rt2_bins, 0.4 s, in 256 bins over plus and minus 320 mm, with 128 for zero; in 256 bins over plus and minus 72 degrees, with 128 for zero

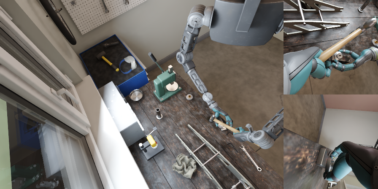R 440 47 26, 86 14 -49, -12 99 8, 56, tips 18 22 125, 21 79 125, 4 106 126, -13 107 121. L 460 138 113, -83 -6 -56, -50 52 69, 0, tips 8 -66 107, 14 -32 94, 5 -51 67, -10 -36 60. Base. Camera 968 -103 1243, -43 -35 -83, -36 91 -20

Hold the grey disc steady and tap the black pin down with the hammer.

0 125 127 128 128 128 128 147 128 128 128 128 128 128 128 128 128 128 128 128 128 128 128 128 128 128 255 128 128 128 128 128 128 128 128 128 128 128 128 128 128 128
